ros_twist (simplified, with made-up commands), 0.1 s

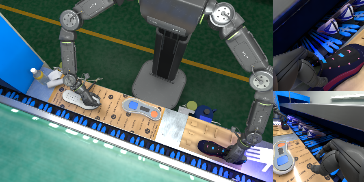R 522 -207 152, -29 50 -82, 78 62 10, 12, tips 13 22 105, 13 57 105, 6 36 62, -8 33 55, -18 32 50. L 478 544 75, 0 -9 -100, -100 5 0, 38, tips 12 -13 105, 18 -64 105, 3 -63 106, -10 -61 102, -23 -61 92. Base. Camera 753 157 1252, -32 -17 -93, -42 91 -2

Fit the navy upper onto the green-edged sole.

right_twist: {linear: {x: 0.000, y: 0.000, z: 0.000}, angular: {x: 0.00, y: 0.00, z: 0.00}}
right_gripper: {position: 0.012}
right_thumb: {thumb_x: 0.000, thumb_y: 0.000, thumb_z: 0.000}
right_index: {index_x: 0.000, index_y: 0.000, index_z: 0.000}
right_middle: {middle_x: 0.000, middle_y: 0.000, middle_z: 0.000}
right_ring: {ring_x: 0.000, ring_y: 0.000, ring_z: 0.000}
right_little: {little_x: 0.000, little_y: 0.000, little_z: 0.000}
left_twist: {linear: {x: 0.001, y: 0.000, z: 0.005}, angular: {x: 0.00, y: 0.00, z: 0.00}}
left_gripper: {position: 0.019}
left_thumb: {thumb_x: 0.011, thumb_y: -0.103, thumb_z: -0.040}
left_index: {index_x: 0.000, index_y: 0.054, index_z: -0.015}
left_middle: {middle_x: 0.000, middle_y: 0.030, middle_z: -0.022}
left_ring: {ring_x: 0.000, ring_y: 0.000, ring_z: 0.000}
left_little: {little_x: 0.000, little_y: 0.000, little_z: 0.000}
cmd_vel: {linear: {x: 0.000, y: 0.000}, angular: {z: 0.00}}
